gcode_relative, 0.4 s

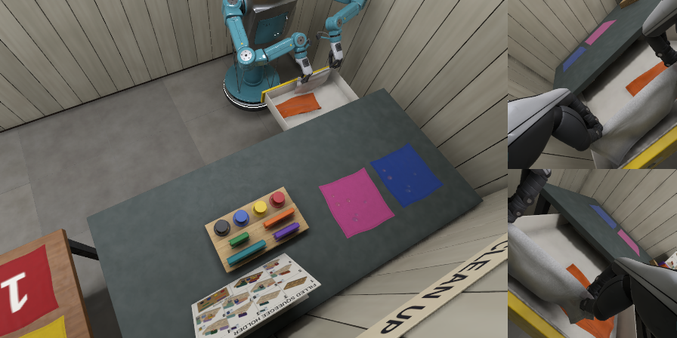R 563 -15 817, -1 0 -100, 100 -1 -1, 0, tips 16 32 124, 21 46 124, 5 46 125. L 563 172 839, 0 0 -100, -100 0 0, 0, tips 14 -38 122, 21 -44 123, 4 -48 124. Base. Camera 1366 -852 2016, -34 25 -91, 48 87 6

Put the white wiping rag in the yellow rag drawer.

T1 G91 G1 X7.1 Y0.0 Z-17.1
T2 G91 G1 X7.4 Y0.2 Z-18.2
